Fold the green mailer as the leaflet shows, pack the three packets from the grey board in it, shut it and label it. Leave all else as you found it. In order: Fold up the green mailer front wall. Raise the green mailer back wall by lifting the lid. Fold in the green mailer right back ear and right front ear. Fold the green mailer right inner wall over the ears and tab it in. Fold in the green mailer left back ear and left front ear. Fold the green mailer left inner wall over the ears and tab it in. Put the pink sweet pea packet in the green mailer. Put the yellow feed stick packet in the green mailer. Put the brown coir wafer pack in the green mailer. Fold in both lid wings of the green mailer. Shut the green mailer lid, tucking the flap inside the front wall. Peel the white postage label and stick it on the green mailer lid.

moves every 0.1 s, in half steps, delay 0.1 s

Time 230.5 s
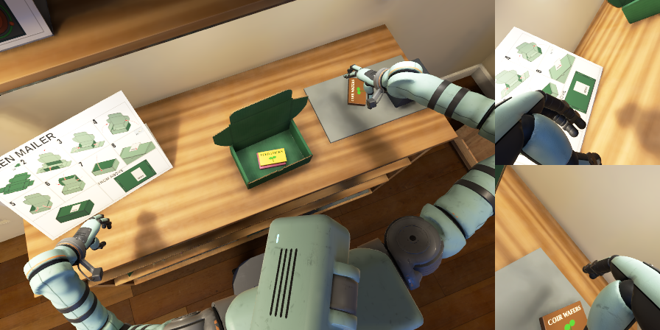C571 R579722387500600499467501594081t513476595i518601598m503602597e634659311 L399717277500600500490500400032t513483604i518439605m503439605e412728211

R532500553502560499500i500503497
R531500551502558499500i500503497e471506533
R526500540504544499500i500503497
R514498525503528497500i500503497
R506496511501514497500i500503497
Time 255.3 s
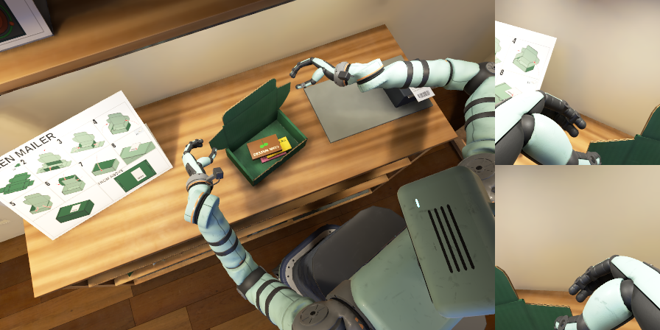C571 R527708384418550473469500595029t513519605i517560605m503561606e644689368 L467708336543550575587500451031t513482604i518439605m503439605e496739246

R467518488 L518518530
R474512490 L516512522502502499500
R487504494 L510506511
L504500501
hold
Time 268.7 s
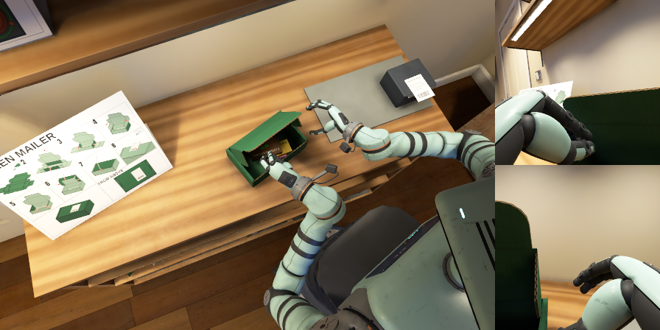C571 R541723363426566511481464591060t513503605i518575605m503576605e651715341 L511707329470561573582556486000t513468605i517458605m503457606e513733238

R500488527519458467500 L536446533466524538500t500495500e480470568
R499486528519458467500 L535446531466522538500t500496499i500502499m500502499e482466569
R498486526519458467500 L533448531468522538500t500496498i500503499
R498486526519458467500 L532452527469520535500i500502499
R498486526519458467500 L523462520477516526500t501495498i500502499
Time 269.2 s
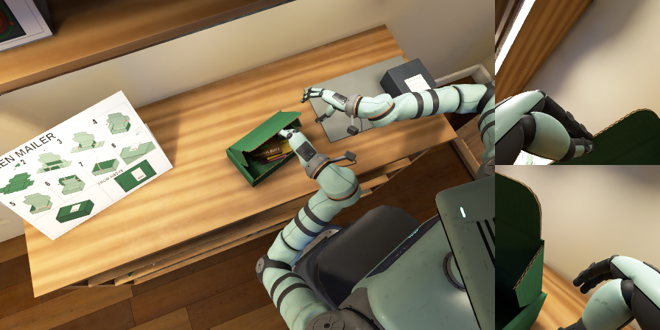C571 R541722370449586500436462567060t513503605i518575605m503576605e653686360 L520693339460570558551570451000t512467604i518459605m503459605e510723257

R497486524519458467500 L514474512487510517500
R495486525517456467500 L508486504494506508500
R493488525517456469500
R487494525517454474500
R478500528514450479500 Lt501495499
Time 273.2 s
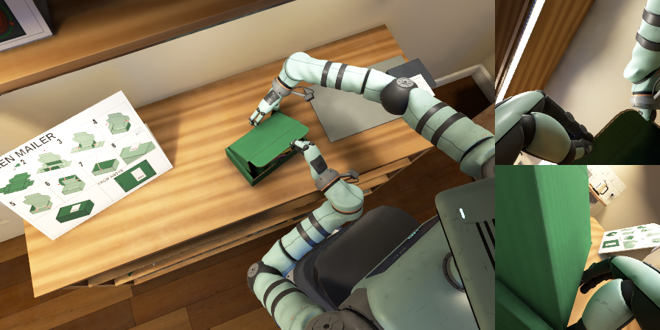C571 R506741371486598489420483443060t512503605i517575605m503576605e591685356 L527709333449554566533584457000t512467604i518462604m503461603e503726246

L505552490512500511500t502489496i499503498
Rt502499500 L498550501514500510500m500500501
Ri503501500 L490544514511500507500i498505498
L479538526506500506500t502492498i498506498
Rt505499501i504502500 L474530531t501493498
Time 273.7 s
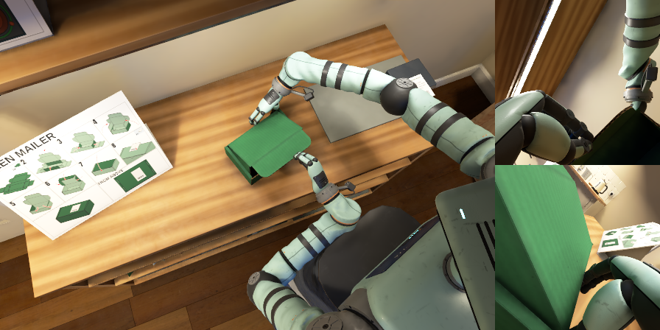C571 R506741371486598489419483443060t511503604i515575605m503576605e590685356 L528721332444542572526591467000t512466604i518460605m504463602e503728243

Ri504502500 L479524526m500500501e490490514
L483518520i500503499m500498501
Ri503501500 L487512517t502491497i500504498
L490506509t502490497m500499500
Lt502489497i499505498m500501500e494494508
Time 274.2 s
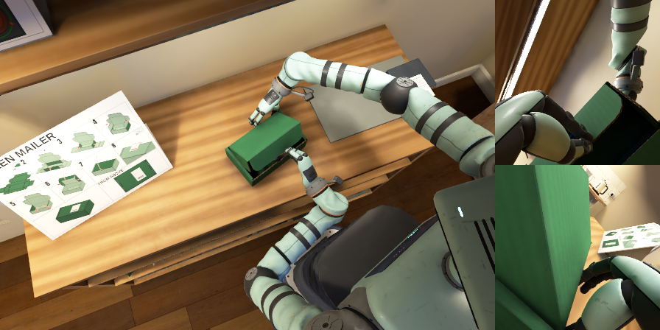C571 R506741371486598489420483443061t514502605i519576605m503576605e591685356 L523727338444541572525591467000t512465604i518460605m503460604e501726245

L500498500t502490496m500502499e480476528
Rt500501500 Li499506497e465456549
Ri501500500 Le464448558
Li500507497e470446558
Rt499500500i500501500 Lt502491497e479444557
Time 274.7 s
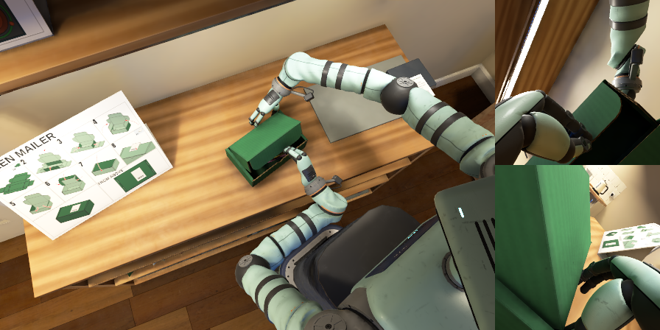C571 R506741371486598489420483443060t514503605i519576605m503576605e591685357 L523727338444541572525591468000t511464603i517459605m503460604e494716256

Ri499500500 L501496497499500498500t502495498i500504499m500501500e486450547
Rt499500500 L507492489494500494500t501504500i500495501m500492501
L515484481486498490500t501518501i501479502m500479502
L522472470479498486500t500526501i502473501m500473502
L528456464475500481500t500523500i500473498m501481500
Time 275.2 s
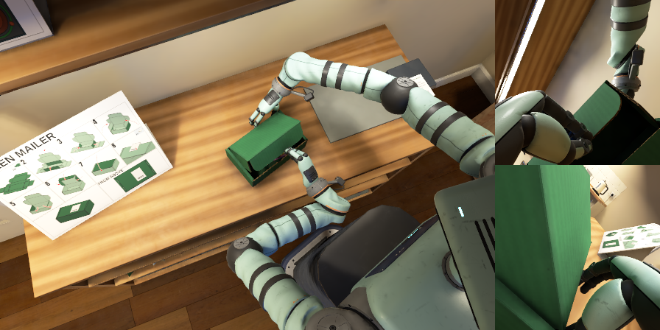C571 R506741371486598489420483443060t513503605i518576605m503576605e591685356 L525725335446549569530587461012t512473604i518450607m503448606e491711260

L528440464472500480500t500514500i500480496m501487499
L525428467470500478500i499492499m500493499e520518498
L517426480469500476500t501502500i499499500m500496500e533520506
L504428494467498475500i499503501e549522514
L490434514462498473500
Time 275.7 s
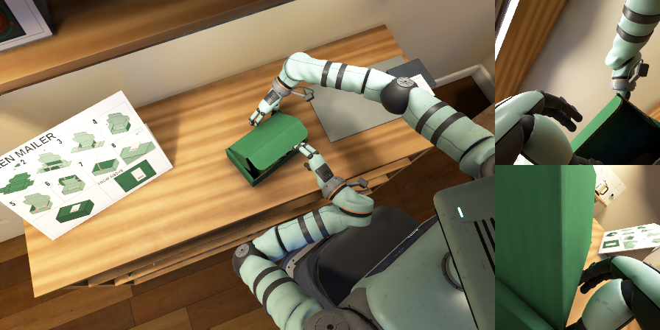C571 R506741371486598489420483443060t513503605i518576605m503576605e591685357 L531709327461577550547564439050t512491604i518428605m503430605e499717260

Ri500499500 L481442525462500473500
L482458521472500478500
L490472514483500487500
L496486506494500494500
hold
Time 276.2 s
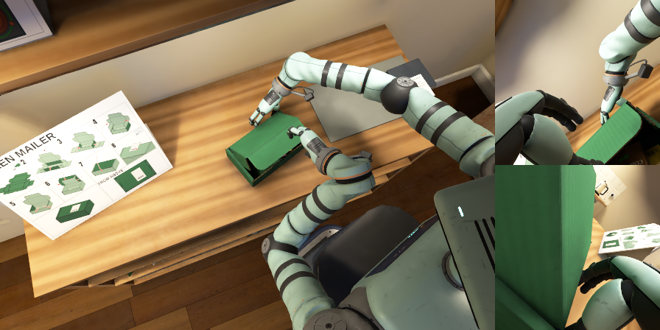C571 R506741371486598489420483443060t513503605i518575605m503576605e591685357 L528698332479594527557534425049t513491604i518430605m504430605e515719267

hold
hold
hold
Ri500501500
L499498498498500501500
L492504509495500497500
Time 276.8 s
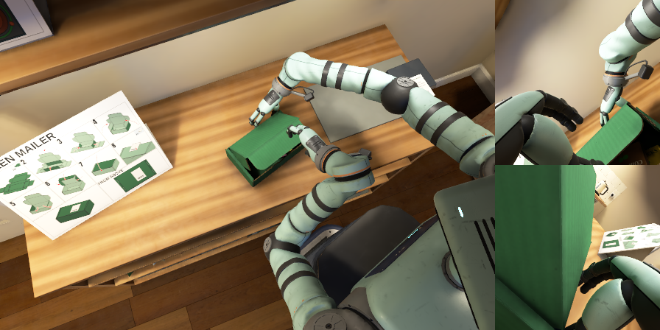C571 R506741371486598489420483443060t513503605i518576605m503576605e591685357 L528698332479594527558534426049t513491604i518430605m504430605e515719267

L482514523491500492500e473484507
L468526538484500488500e460474513
L459536549481498485500
L467538542486498490500
L480536523
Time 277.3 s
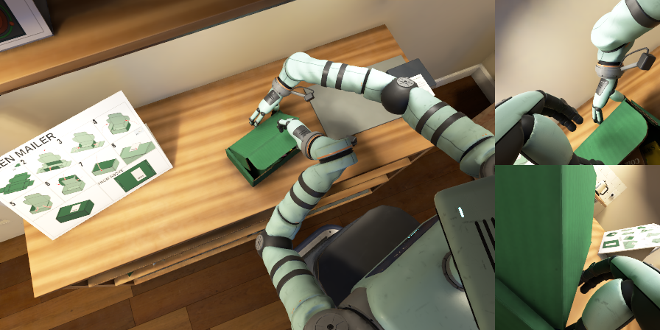C571 R506741371486598489420483443060t513503605i518576605m503576605e591685357 L521706341488598514561518423049t513491604i518430605m504430605e507713269

L493538504511500507500
L504538492525500517500
L506542487535502524500
L505544490539502529500e447494465
L501540497533500525500e462490479
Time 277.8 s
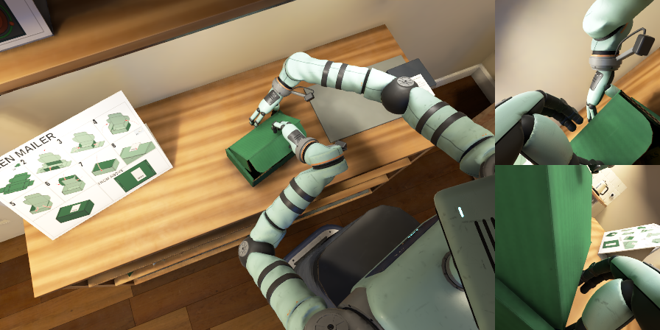C571 R506741371486598489420483443060t513503605i518576605m503576605e591685357 L520717342474591532556541428049t513492604i518430605m504430606e494713260

L496536506525500519500
Ri500499500 L494532508516500512500t499499500
L494526506
L496520501
Ri501500500 L499518498t500498501
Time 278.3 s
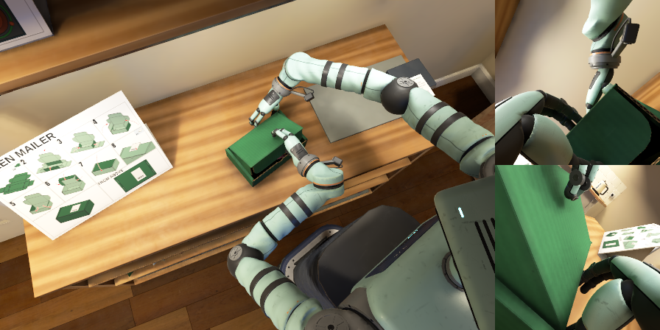C571 R506741371486598489420483443060t513503605i517575605m503576605e591685356 L518727344463581546550559437050t512493604i518430605m504430606e491713258

L505510496492500494500t500497501
L508504493484500488500
L510504491475500481500t501498500e508502506
Rt500500499 L510506491466500473500t501494500i500505500m500504500e513502508
L508510493460500469500t501493499i500507500m500506499e520506510
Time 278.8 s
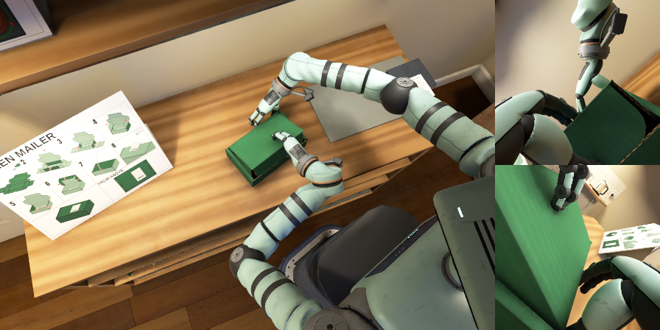C571 R506741371486598489420483443060t513503605i518575605m503576605e591685356 L520729342472590534556544429054t512492605i518426605m503425605e494714259

R502494499 L506518494458500467500e525508513
R500482506500502500500t500499500 L505530496461502471500e523508512
R499466515503504501500 L505540496465502476500t500499500e517506507
R504452524503510501500 L503550497470502480500
R498510501497500499500 L497502505500500500500
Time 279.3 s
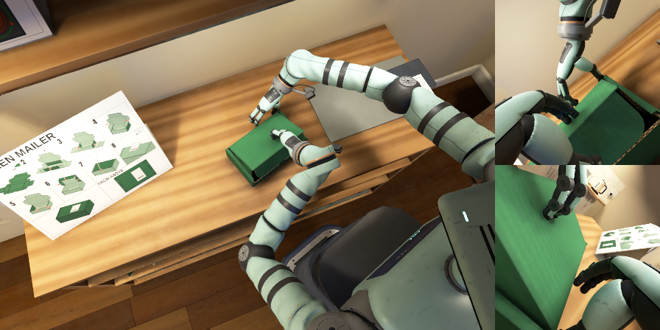C571 R507735372485599491418483445060t512503604i518575605m503576605e593682358 L522727341492599509562513422057t513486604i517417604m503416602e499714262

hold
Li500511501
L501498496t500496500i500504500
R506492492 Li500505500m500504501
Lm500504500
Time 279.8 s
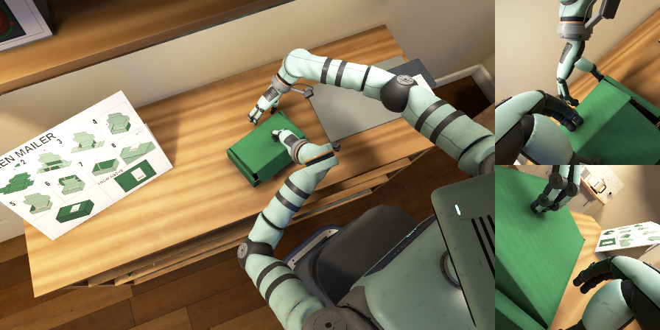C571 R506739372486598489419483444061t512502604i518575605m503576605e592684357 L521728342490599511561515423045t513489605i517432605m503431605e499715262

L501498497
Lm500504500
Lt500497500
R503498495500498500500t500505500i500497500m500497500 L501498497503500501500t500498500i500501500m500502500
R504504486503496501500t500511500i500491500m500491500 L506498492511500507500t500499500
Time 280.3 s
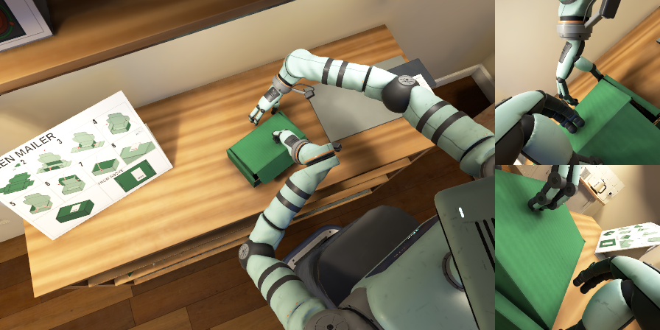C571 R506738372486598489419483444060t512503604i518575605m503576605e591684357 L521727342491599511561514422041t513488605i517435605m503434605e499715262

R505510482503494501500t500514500i500488500m500488500 L508498487519500515500
R505506488t500513500i500488500m500488500 L511498482533500525500i500499500e478500478
Rt500511500i500488500m500488500 L514500479542500531500e474498477
R503498495t500509500i500490500m500495500 L515502481542502531500t500504500i500495500m500495500
Rt500502500i500494500m500494500 L510500486533502525500t500505500
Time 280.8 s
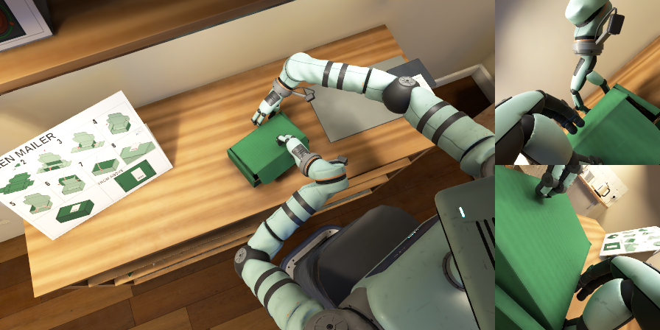C571 R507740370486598490421483441028t512519604i518560606m503560606e592685357 L523727338471588537555547431040t513487605i517435605m503435605e494716256

Rt500502500i500496500m500496500 L506498492517500513500t500506499m500496500
Rm500498500
Rt501505499i500495499m500498499
Rt501510498i500492498m500497499
Rt501510498m500496499
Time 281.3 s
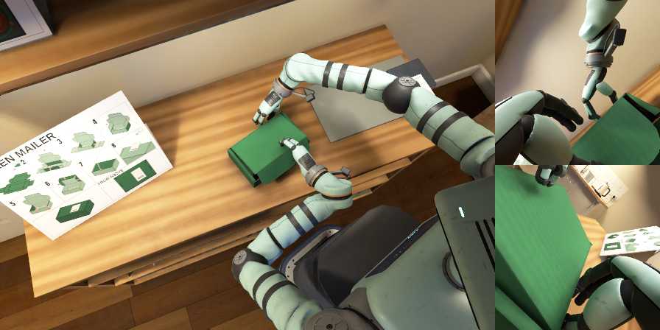C571 R507740370486598490421483441018t513524604i517554605m503555605e592685357 L524727338464581546550559436050t513493604i518431605m503430605e494716255

R500498500t500498501i500503501m500500501 L496498506506500504500t500500501
R499500503 L488498514511500509500
Ri500507501m500502500 L485492519t500498501
Rm500501500 L485488519500500500500t500496500
Ri501503500 L487486517497500497500t501494500
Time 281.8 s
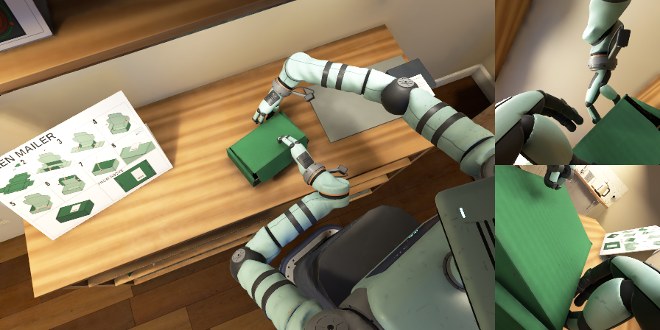C571 R506741370486598490421483442018t513524604i517554605m503554605e591685356 L522726341461577550548563439053t512496604i518431605m503430605e493714257

L488486514494500496500t501493500
R501496496 L492490509t501493500
R501496496500500500500 Lt501491500
Lt501490500
Lt501490500
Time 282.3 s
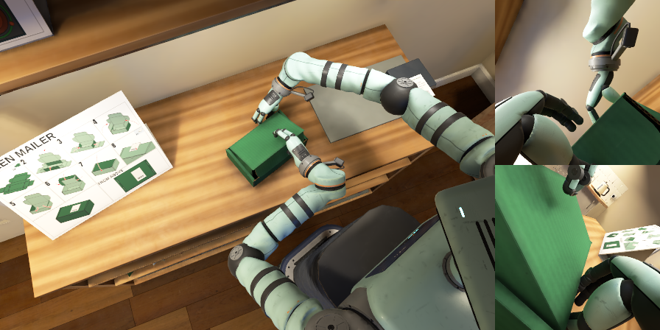C571 R506741371486598490420483442019t513524605i517556605m503555605e591685356 L520724344463580547549560437052t512495604i518431605m503430605e492712258

Ri501500501 Lt501491500
hold
hold
Ri501499500
R503498495
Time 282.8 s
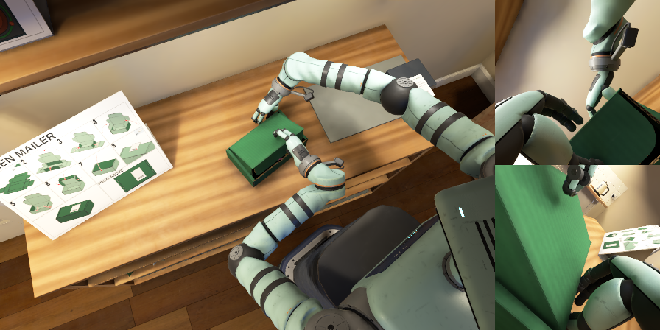C571 R506741371486598490420483442019t513524605i518556606m503555605e591685356 L520724344463580547549560437047t513490604i518431605m503430605e492712258

Ri501498499
Lt501496500
hold
L498498501
Ri501499500 L495502504497498499500t501497501
L494508506494498496500
L494514506494498496500e496492506
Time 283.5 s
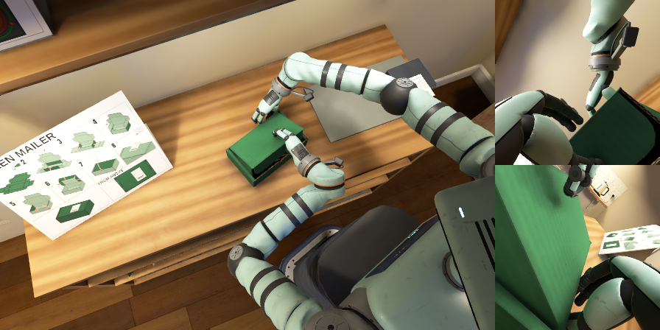C571 R506741371486598490420483442019t513524605i518555605m503555605e591685356 L519725344464581545551558436047t513490605i518431605m503430605e492712259

L495516504494498494500t501498500
L497514503489500491500
L497510503483500487500
L496506501483500487500
L498504501484500488500
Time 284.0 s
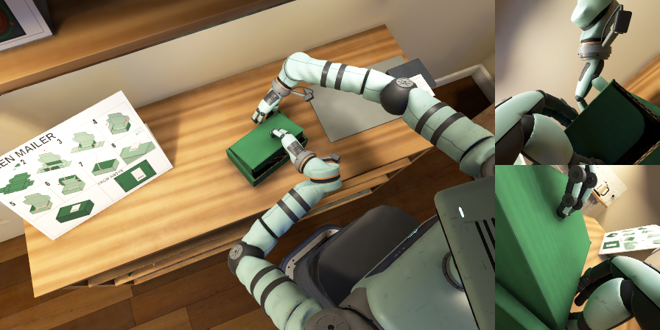C571 R506741371486598490420483442018t513524605i518554605m503555605e591685356 L518729345472589535556545431049t513491605i518430605m503430605e493712260

L503502497486500490500
L510502491489500491500t500496499e503500503
L514502485489500491500
L515500482489502491500m500504500
L514502485483502487500t499495500i500504500m500505500
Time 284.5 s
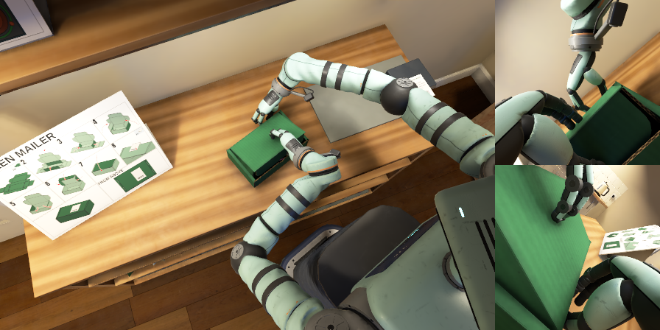C571 R506741370486598490421483442018t513524605i519554605m503555605e591685356 L520730343479594526559533427052t513492604i518428605m503426605e495713260

Ri499501500 L513508487475500481500m500506500
L508512491472500478500i501504500m500506500
R501496497 L504516494474500477500m500507500e514500510
R499482504500502500500 L503516497480500483500m500507500
R498466513500504500500 L501514497486500490500t500499500m500507500
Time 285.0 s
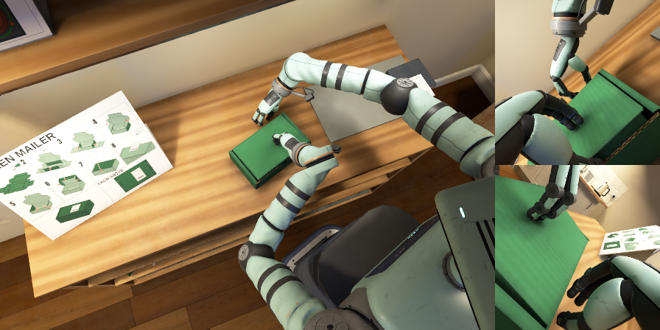C571 R506740371486598490421483442019t513524605i518555605m503555605e591685356 L522733341496600505563506422046t513488604i518432605m503428605e499715262

R504452520500510500500 L501510497492500494500t500502500i499499500
R515440527500516500500 L501502497t500503500i499498500
R541438535502530499500 L501492497499502498500t500503500e487488504
R569440538501544497500 L499476496499506498500t500499500i500501500m500505500e471474509
R583440534501552497500 L496456493500512500500t500492500i500508500m500506500e470472510
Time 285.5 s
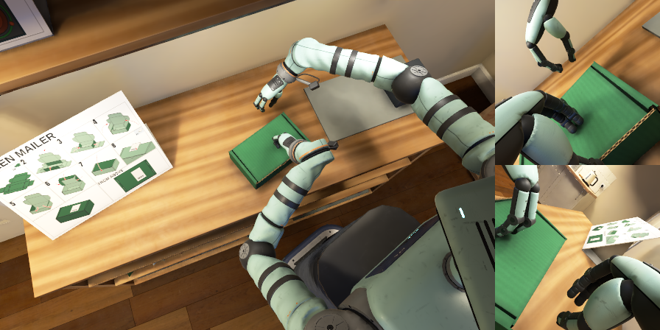C571 R512727379485599494411484458019t513524605i518555605m503555605e608676365 L522733341500600500562500421045t512490604i518431605m503434605e497712263

R582442526501556497500 L489446487500516500500t500488500i500512500e471478501
R568448507500556500500 L474450466500520500500i500510500m500505500
R551456490501558504500 L460464442500526500500t500496500m500505500
R532466469502556506500 L448474424500528500500t500501500i500501500m500501500
R517474455502552508500e530484496 L441476416500530500500t500501500i500501500m500501500
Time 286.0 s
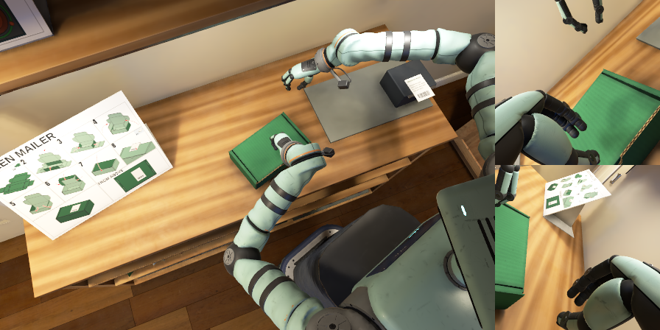C571 R531713384483599504402483511019t513524605i518555605m503555605e632657369 L516722332500600501545501411025t513480605i518443605m503442605e484709253

R510476453503554510500e518518498 L438476413498532501500t500498500i500502500m500501500
R510476455504558511500 L437474411498534501500t501493499i500504499m500503499
R510476455504560511500 L441474414497532499500t500499500i500501500m500501500
R508474453504558511500 L446478419497530499500t500499500i500499500
R506478460505548509500 L458482436500524500500
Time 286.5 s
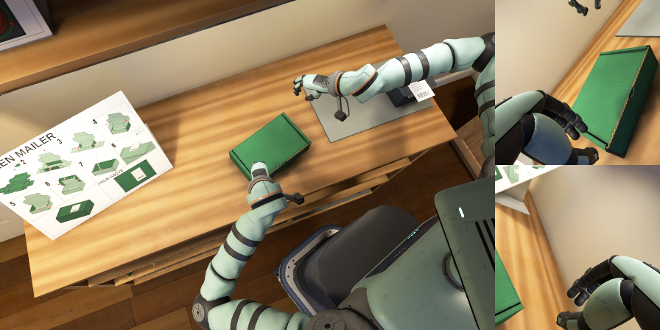C571 R534707371479596518423473558019t513524605i518555605m503555605e632662369 L499715308500600500516500401021t513477604i518445605m503444605e470704224

R505484471504534505500 L472488459500516500500e493492447
R503492484501520502500 L485494480498508501500e501498477
R503498495 L496496493
hold
hold
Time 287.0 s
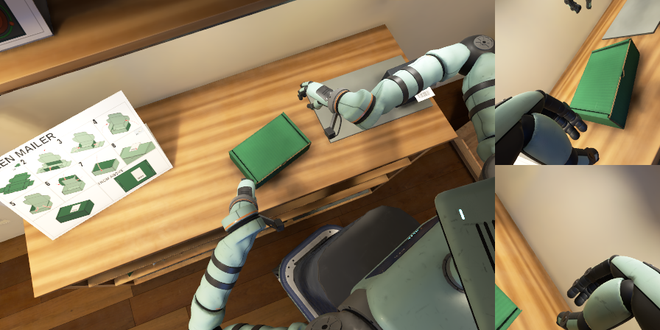C571 R535704366480595524439469573019t513524605i518555605m503555605e626663369 L494714300500600500505500400022t513478604i518443605m503443605e469703216

R501496497
hold
B499499499
B495493494
B489483486
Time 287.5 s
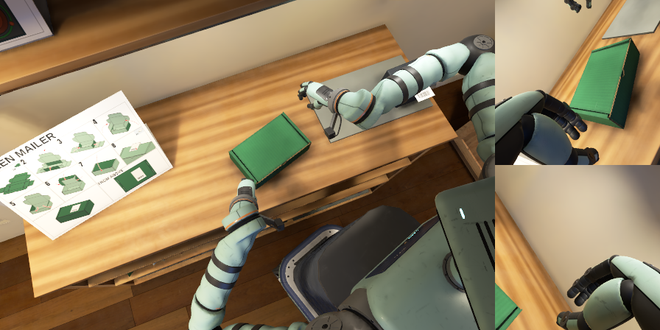C571 R535704366481595524439469573019t513524605i518555605m503555605e629663369 L494714300500600500505500400022t513478604i518443605m503443605e470703217

B481474477
B474465470
B469458464
B466454460
B464451457
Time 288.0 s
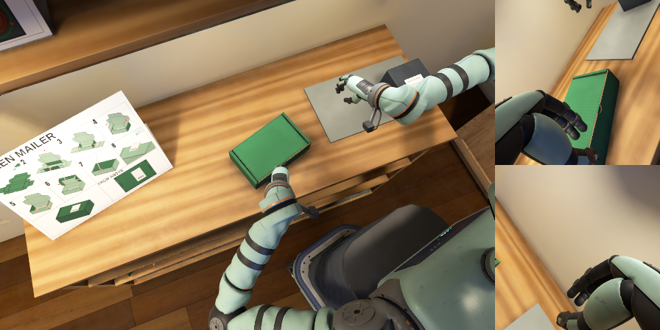C571 R572704372483595526448469579019t513524605i518555605m503555605e669663363 L524713310500600500494500400022t513478604i518443605m503443605e493703232

B463450456
B464452458
B467456461
B471462466
B477469473
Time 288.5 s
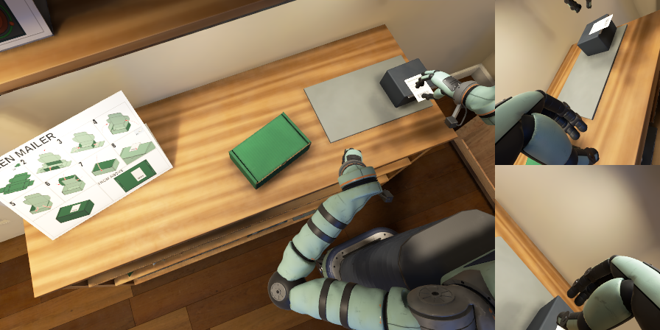C571 R626704372487595528461469587019t513524605i518555605m503555605e717663349 L569713319499600500478500402022t513478604i518443605m503443605e523703246

B484478481
B491488490
hold
hold
hold
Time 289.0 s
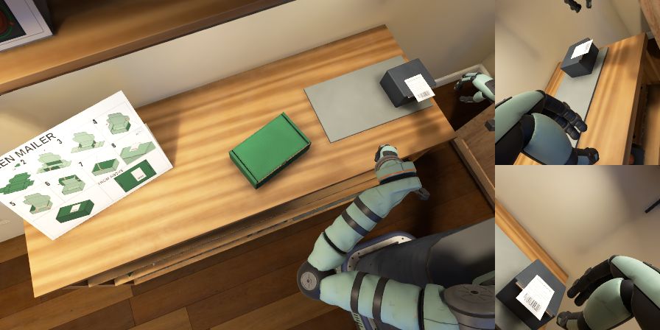C571 R641704370489595529465469589019t513524605i518555605m503555605e728663344 L582714320500600500474500404022t513478604i518443605m503443605e531703248

hold
hold
hold
hold
hold
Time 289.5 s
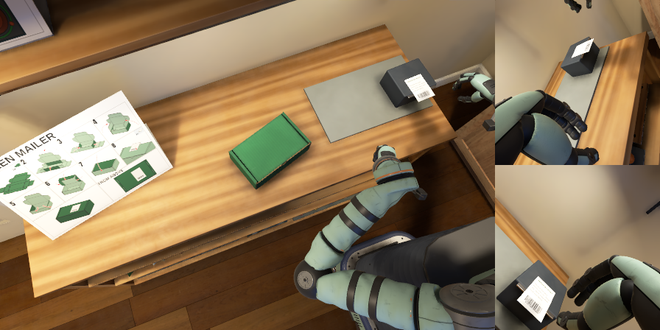C571 R641704370489595529465469589019t513524605i518555605m503555605e729663344 L582713320500600500474500404022t513478604i518443605m503443605e531703249

hold
hold
R501508497509500503500
R501520496519500506500
R499538496532500513500
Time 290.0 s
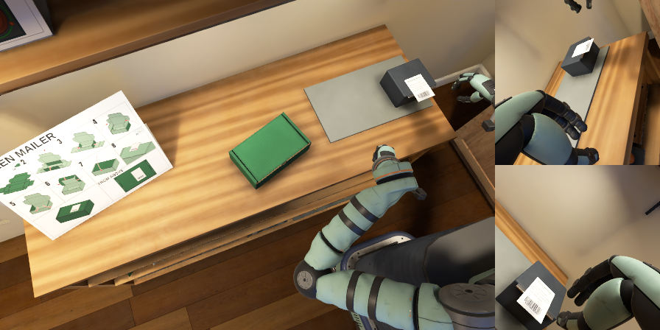C571 R641706370488593533466464587019t513524605i518555605m503555605e729667344 L581714320500600500474500404022t513478604i518443605m503443605e531703249

R495554497544498517500
R494562496550498519500e496590480
R494566496551500521500e489586478
R494566500546500519500e481578479
R492562509541498516500e477566480
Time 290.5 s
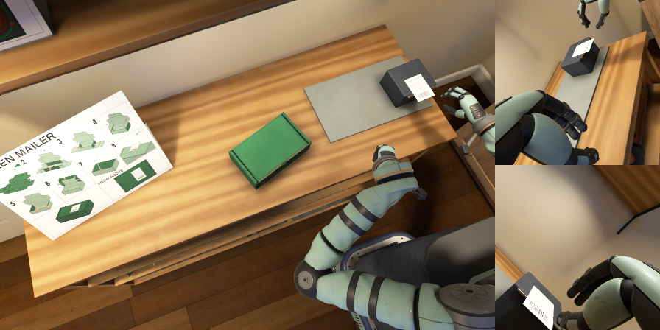C571 R639721371473569568475427564019t513524605i518555605m503555605e727689339 L581714320500600500474500404022t513478604i518443605m503443605e531703248

R491548518531498511500e475546487
R489534525521498508500e473528494
R488518529512500505500e475512502
R489504531
R490498528
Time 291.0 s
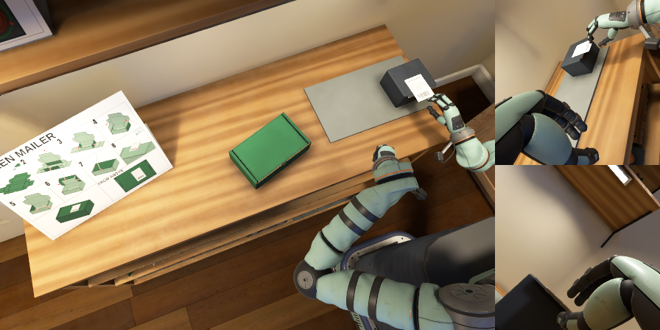C571 R635732378468550580481413546019t513524605i518555605m503555605e720696337 L581714320500600500474500404022t513478604i518443605m503443605e531703249

R491496524t500503500i500497500m500497500
R495496512t500505500i500495500m500494500
R501496502t500505500i500495500
Rt500505500i500495500m500494500
Rt500505500i500495500m500494500
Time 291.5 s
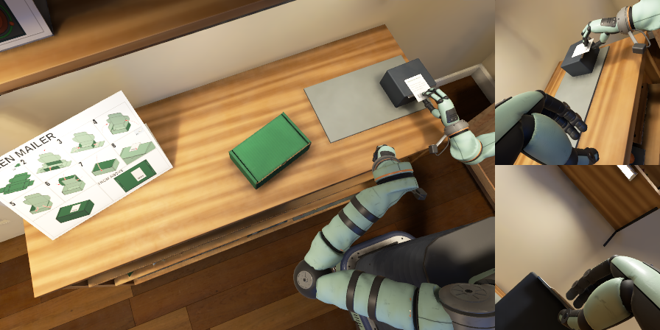C571 R634731383468550580481413546010t513528605i518550605m503550606e719696338 L581714320500600500474500404022t513478604i518443605m503443605e531703249

Rt500505500i500494500m500494500
Rt500505500i500494500m500495500
Rt500502500m500498499
Rt500506498i500497498m500497498
Rt501510496i499495497m500496497
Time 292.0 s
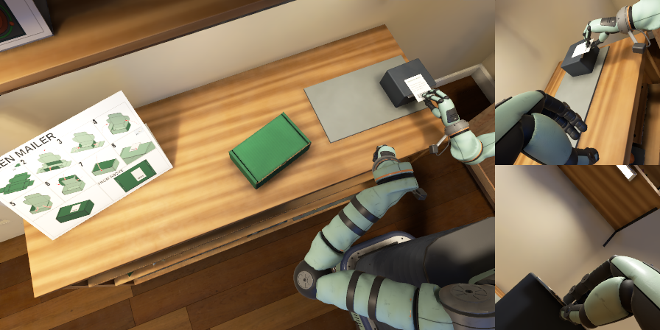C571 R634731382468550580481413546002t513531605i518545606m503545606e719696338 L581714320500600500474500404022t513478604i518443605m503443605e531703249

R500498500t501512495i499494496m500495497
hold
Rt501509497
Rt501508497i500494498m501494497
hold
